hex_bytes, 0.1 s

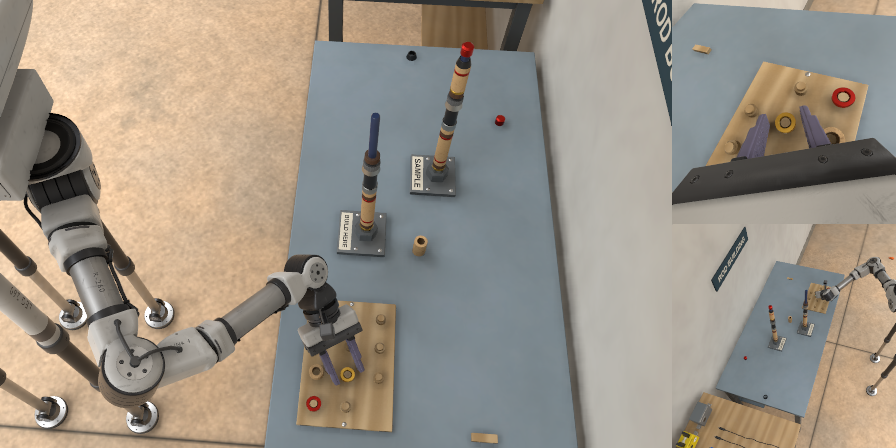R 23 1230 365, 35 68 -65, -88 1 -47, 44. Base. Camera 1267, 0 87 49, 100 0 0

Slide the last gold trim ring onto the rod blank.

7FB80380380980380299D800800800
